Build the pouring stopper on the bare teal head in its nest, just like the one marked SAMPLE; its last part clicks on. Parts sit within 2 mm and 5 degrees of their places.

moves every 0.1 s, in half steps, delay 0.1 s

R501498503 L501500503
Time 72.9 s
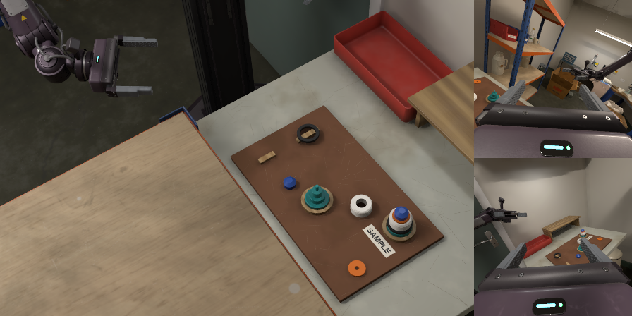C554 R428776513600507495494517402110e344700554 L499762553438507422425469558110e502763668

B503500500
B511500500
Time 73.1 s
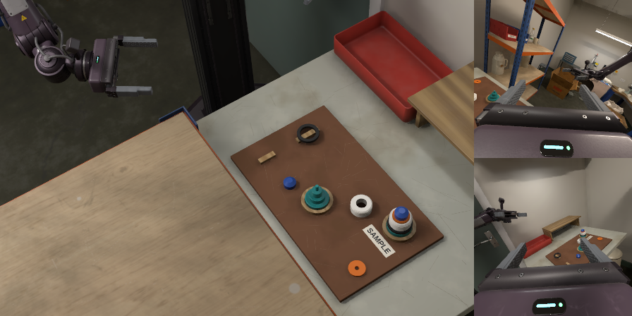C554 R428776513600507495494517402110e344700554 L499762553438507422425469558110e502763668

B522500500
L505500496 B533500500
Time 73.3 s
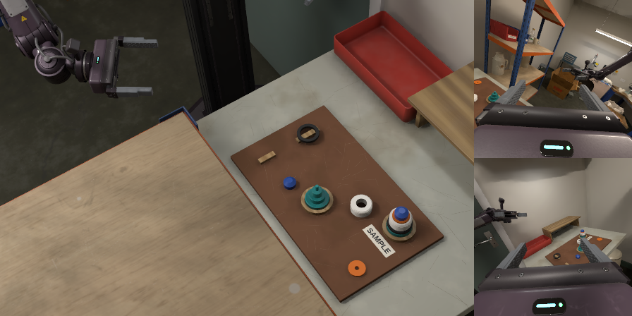C554 R429775510600507495494516402110e346700550 L500762550438507422425469558110e504763663

B542500499
B548500499
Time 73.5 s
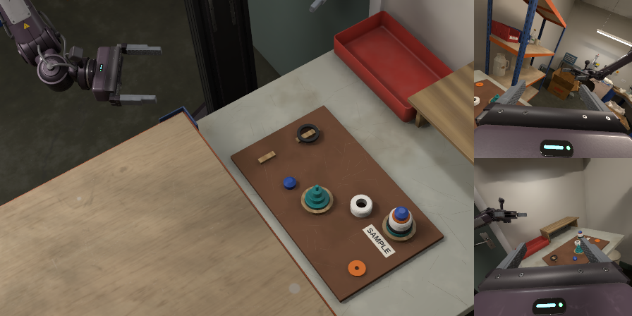C554 R432776504600507495494516402110e347700546 L503762544438507422425469558110e505763660

B551500500
B552500500
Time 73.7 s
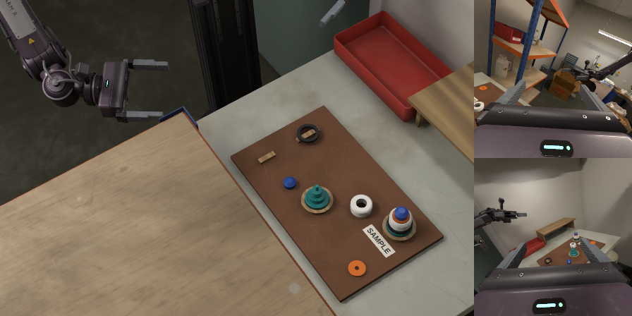C554 R436776492600507495494517402110e351701537 L507762533437507422425469558110e509763650

B550500499
B546500499
